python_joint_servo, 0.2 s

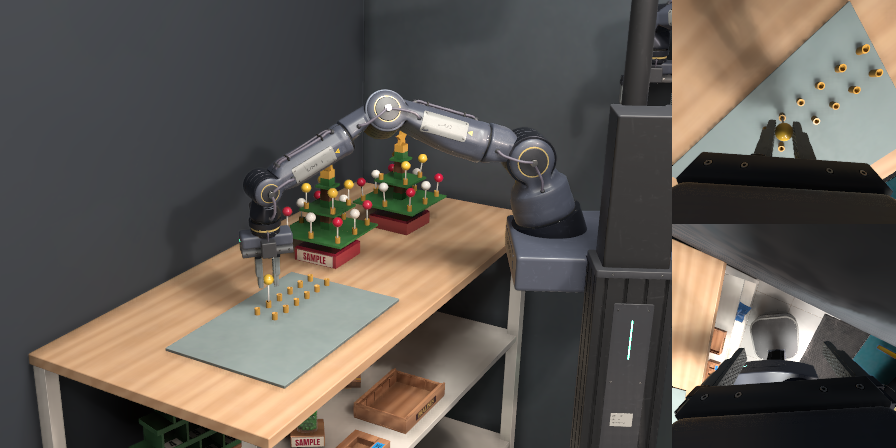R joints -24 9 5 103 -18 79 35, 357 -118 360, 0 0 -100, 0 -100 0, 110. L joints 97 53 -28 47 36 69 -105, -103 767 72, 8 -2 -100, 29 -96 4, 23. Torso joints 573. Base. Camera -2098 464 962, 93 7 -35, 8 -100 0
right.servo_j([-0.425, 0.153, 0.093, 1.806, -0.322, 1.373, 0.612])
right.gripper.move(0.110)
left.servo_j([1.701, 0.932, -0.496, 0.818, 0.637, 1.211, -1.830])
left.gripper.move(0.023)
torso.move(0.573)
base.move(0.000, 0.000, 0.000)

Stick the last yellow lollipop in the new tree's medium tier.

right.servo_j([-0.424, 0.153, 0.093, 1.806, -0.322, 1.374, 0.611])
left.servo_j([1.668, 0.859, -0.512, 0.903, 0.623, 1.210, -1.846])
left.gripper.move(0.022)
